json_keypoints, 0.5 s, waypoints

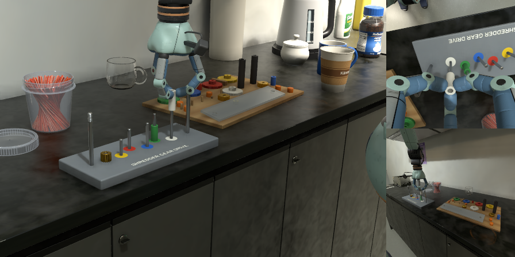R 342 327 107, 0 0 -100, 58 81 0, 9, tips 0 -13 132, 11 6 132, -10 5 132. Base. Camera -505 1048 447, 69 -64 -34, -67 -74 3
{"arm": {"points": [341.5, 327.0, 226.8, 333.4, 315.0, 106.8, 350.3, 338.6, 106.8], "thumb": [0.0, -13.2, 131.9], "index": [11.5, 5.7, 132.1], "middle": [-10.1, 5.5, 132.0]}, "base": [0.0, 0.0, 0.000]}

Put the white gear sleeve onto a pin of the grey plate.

{"arm": {"points": [341.5, 326.6, 191.8, 336.0, 318.7, 71.8, 347.7, 334.9, 71.8], "thumb": [0.0, -9.3, 129.5], "index": [6.0, 2.2, 128.7], "middle": [-4.0, 2.2, 127.9]}, "base": [0.0, 0.1, 0.000]}
